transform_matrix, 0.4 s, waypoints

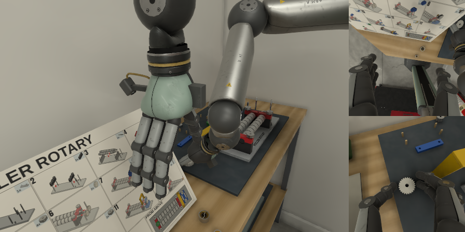R 532 -11 27, 62 -26 -74, -37 -93 2, 42, tips 0 -31 145, 23 28 147, 0 29 147, -23 102 129. L 399 250 259, 0 0 -100, -1 -100 0, 126, tips 0 76 145, 23 -74 147, 0 -74 146, -23 -74 146. Base. Camera 227 489 473, 52 -74 -43, -83 -55 -6
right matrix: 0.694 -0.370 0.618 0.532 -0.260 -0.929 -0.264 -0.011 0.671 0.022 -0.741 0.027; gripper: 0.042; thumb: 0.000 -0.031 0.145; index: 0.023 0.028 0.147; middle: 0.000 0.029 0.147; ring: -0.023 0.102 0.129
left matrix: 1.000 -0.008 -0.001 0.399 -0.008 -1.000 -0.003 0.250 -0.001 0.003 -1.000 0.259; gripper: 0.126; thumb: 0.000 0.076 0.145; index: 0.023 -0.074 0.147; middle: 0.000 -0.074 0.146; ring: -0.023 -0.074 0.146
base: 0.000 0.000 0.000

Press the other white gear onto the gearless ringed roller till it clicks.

right matrix: 0.698 -0.373 0.611 0.532 -0.261 -0.927 -0.268 -0.012 0.666 0.027 -0.745 0.026; gripper: 0.018; thumb: 0.000 -0.025 0.145; index: 0.023 0.020 0.147; middle: 0.000 0.021 0.147; ring: -0.023 0.103 0.129
left matrix: 1.000 -0.008 -0.001 0.399 -0.008 -1.000 -0.002 0.250 -0.001 0.002 -1.000 0.259; index: 0.023 -0.073 0.147; middle: 0.000 -0.073 0.147
